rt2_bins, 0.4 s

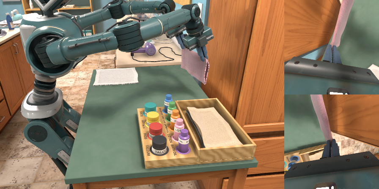R 661 -215 214, 41 8 -91, 91 4 41, 5. L 650 -6 214, 42 -7 -90, -91 -8 -42, 5. Base. Camera 206 -1093 522, 18 87 -45, 98 -21 -2

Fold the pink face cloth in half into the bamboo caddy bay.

0 128 128 128 128 128 128 244 128 128 128 128 128 128 244 121 80 119
